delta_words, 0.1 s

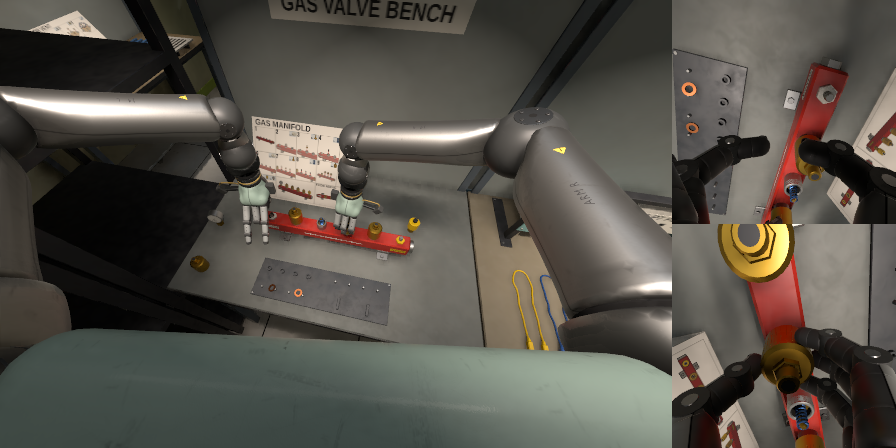R 40 626 409, -1 100 -1, -34 -1 -94, 37, tips 0 -25 144, 23 18 145, 0 30 147, -23 18 145. L -212 569 403, 1 100 0, 4 0 100, 22, tips 0 21 129, 23 -103 129, 0 -19 131, -23 -99 132. Base. Head 2 57. Camera 747, 0 84 54, 100 0 0

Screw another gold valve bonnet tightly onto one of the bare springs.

R right 2 up 1 near 1 tipnear 1 cw 27 close 15t500528488i500488496m500476493r500489496 L up 1 tipaway 0 open 1t500500500i500499500m500500500r500496496 B500500500
